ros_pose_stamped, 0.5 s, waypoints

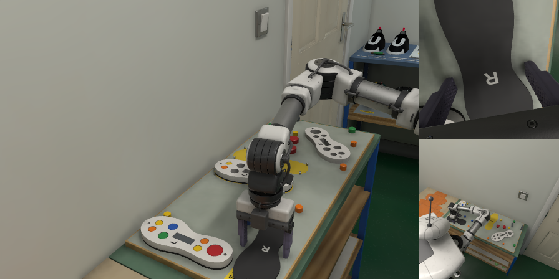R 422 407 31, 0 1 -100, -85 -53 0, 87. Base. Camera -97 833 623, 78 -45 -44, -53 -85 -5
pose: {position: {x: 0.4223, y: 0.4072, z: 0.0311}, orientation: {x: -0.875, y: 0.484, z: 0.003, w: 0.002}}
gripper: {position: 0.0869}
base: {forward: 0.0000, left: 0.0000, turn_left: 0.000}

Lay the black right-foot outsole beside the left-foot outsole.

pose: {position: {x: 0.4215, y: 0.4077, z: 0.0296}, orientation: {x: -0.875, y: 0.484, z: 0.000, w: 0.001}}
gripper: {position: 0.0452}
base: {forward: 0.0000, left: 0.0002, turn_left: 0.000}
